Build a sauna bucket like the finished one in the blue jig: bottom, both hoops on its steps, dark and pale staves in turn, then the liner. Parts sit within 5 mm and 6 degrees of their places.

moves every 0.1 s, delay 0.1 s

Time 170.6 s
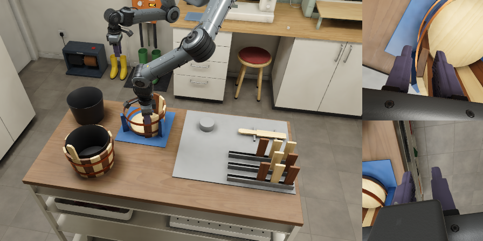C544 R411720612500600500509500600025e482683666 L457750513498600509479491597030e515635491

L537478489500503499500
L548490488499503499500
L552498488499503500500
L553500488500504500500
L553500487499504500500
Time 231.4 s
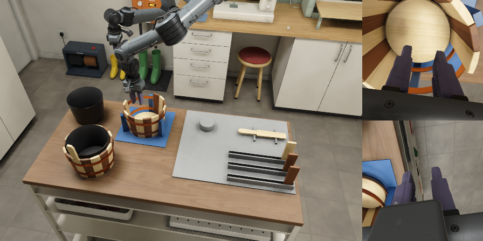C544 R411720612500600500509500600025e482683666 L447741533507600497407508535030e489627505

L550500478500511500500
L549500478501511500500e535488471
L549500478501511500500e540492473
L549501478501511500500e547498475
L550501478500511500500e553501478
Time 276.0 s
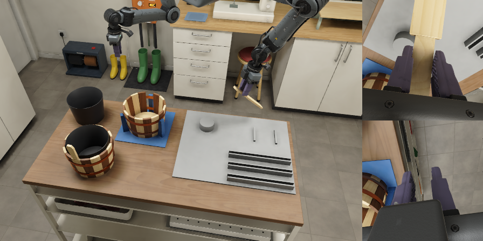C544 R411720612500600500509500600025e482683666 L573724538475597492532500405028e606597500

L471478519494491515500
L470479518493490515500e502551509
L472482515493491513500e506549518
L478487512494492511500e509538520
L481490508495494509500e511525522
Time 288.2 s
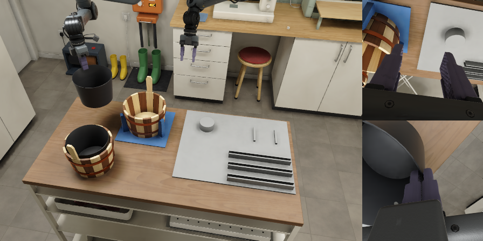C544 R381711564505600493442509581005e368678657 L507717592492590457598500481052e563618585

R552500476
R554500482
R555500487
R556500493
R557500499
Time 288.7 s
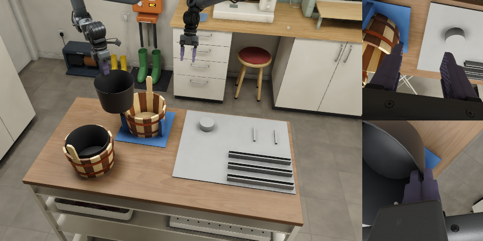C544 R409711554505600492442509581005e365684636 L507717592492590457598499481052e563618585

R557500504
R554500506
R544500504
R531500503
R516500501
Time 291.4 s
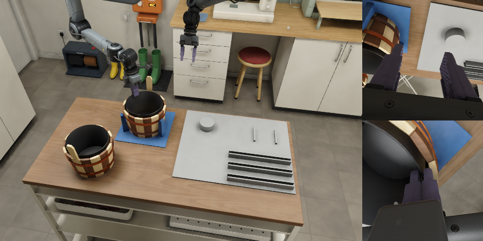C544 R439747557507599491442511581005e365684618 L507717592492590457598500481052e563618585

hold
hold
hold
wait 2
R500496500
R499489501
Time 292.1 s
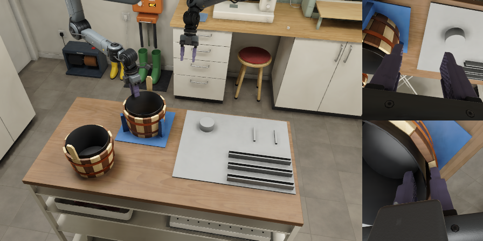C544 R439746557507599491442511581022e365684618 L507717592492590457598500481052e563618585

R498479503
R495468507
R489464513
R481467521e488500524
R476473527e483499529
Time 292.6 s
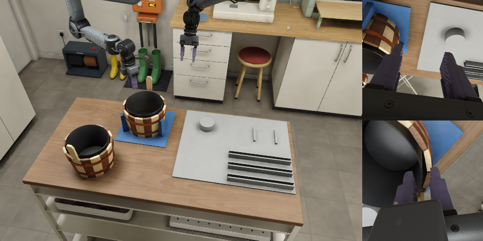C544 R436733560507599491442511581022e363685622 L507717592492590457598500481052e563618585

R474477530e478497530
R473479530e476494529
R473480530e475492528
R477484526e478493523
R484489518e485494516
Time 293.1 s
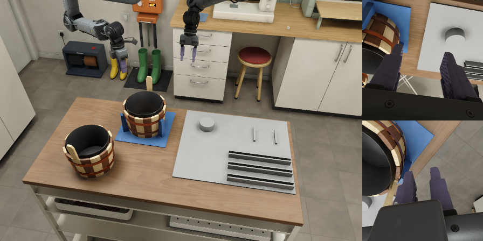C544 R422720576507599491442512581022e351682638 L507717592492590457598500481052e563618585

R491493510e492496509
R497497504500500500500e497499503
hold
hold
hold
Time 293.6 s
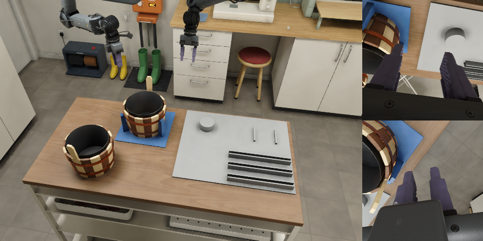C544 R417716581507599491442511581022e346680643 L507717592492590457598500481052e563618585

hold
hold
hold
hold
hold
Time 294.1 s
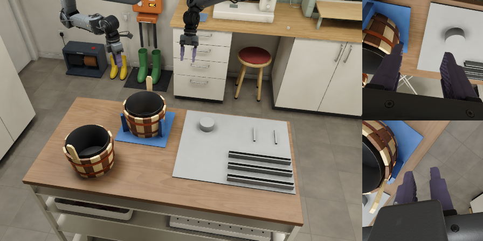C544 R417716581507599491442511581022e346680643 L507717592492590457598500481052e563618585

hold
hold
hold
hold
hold
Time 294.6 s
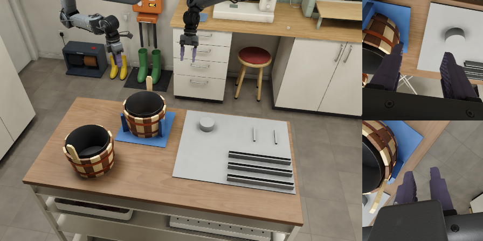C544 R417716581507599491442511581022e346680643 L507717592492590457598500481052e563618585

done
